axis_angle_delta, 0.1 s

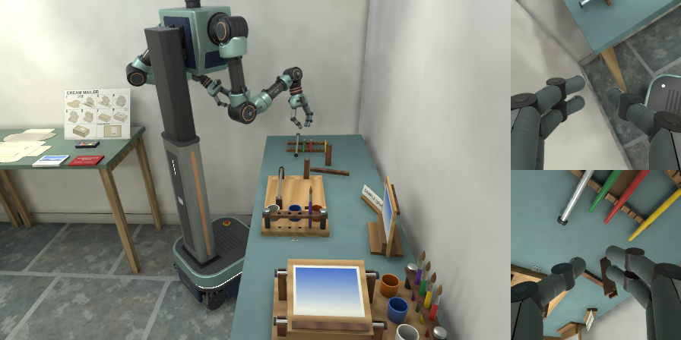R 379 -318 162, 0 -31 -95, 98 -17 5, 20, tips 0 -19 145, 12 18 146, -12 18 147. L 283 154 191, 44 -57 -70, -90 -27 -34, 22, tips 0 20 146, 12 -19 147, -12 -19 146. Base. Camera -732 -1390 767, 53 70 -48, 78 -63 -6

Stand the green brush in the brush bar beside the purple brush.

right position: 3.6 3.7 -2.1; rotation: 0.32 -0.28 -0.90 17.2; gripper: 2.0; thumb: 0.0 0.0 0.0; index: 0.0 0.0 0.0; middle: 0.0 0.0 0.0
left position: 0.0 0.0 0.0; gripper: 2.2; thumb: 0.0 0.0 0.0; index: 0.0 0.0 0.0; middle: 0.0 0.0 0.0
base: 0.0 0.0 0.0
